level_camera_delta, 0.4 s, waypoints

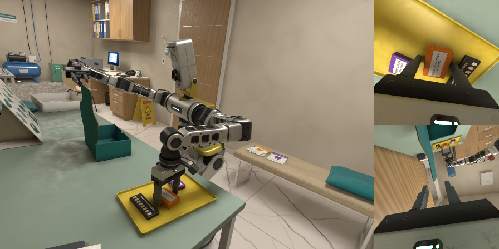R -521 168 1059, 57 25 -78, 81 0 58, 41. L -24 452 585, 0 100 0, -64 0 -77, 74. Base. Camera 476, 3 31 95, 100 -10 0

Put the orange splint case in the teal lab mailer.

R500500500500500500500 L500505500500500500500 B500500500
